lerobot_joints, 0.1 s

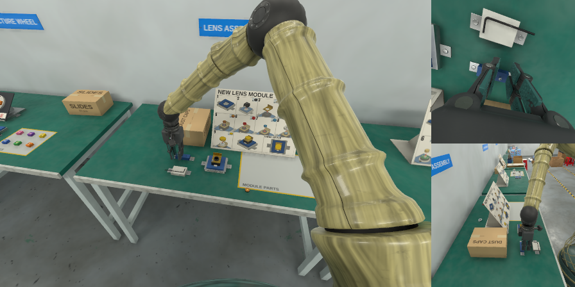R joints 120 5 32 88 -44 -46 -110, 805 -4 47, 0 0 -100, 41 91 0, 24. Torso joints 610. Base. Camera 132 -21 667, 73 -19 -65, -25 -97 0
{"j1.pos": 120.1, "j2.pos": 5.3, "j3.pos": 32.0, "j4.pos": 88.0, "j5.pos": -43.5, "j6.pos": -46.5, "j7.pos": -109.6, "grip.pos": 21, "t1.pos": 610.1, "forward.pos": 0.0, "left.pos": 0.0, "turn_left.pos": 0.0}

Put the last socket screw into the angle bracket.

{"j1.pos": 119.7, "j2.pos": 5.2, "j3.pos": 31.8, "j4.pos": 87.9, "j5.pos": -43.6, "j6.pos": -46.2, "j7.pos": -109.5, "grip.pos": 21, "t1.pos": 610.2, "forward.pos": 0.0, "left.pos": 0.0, "turn_left.pos": 0.0}
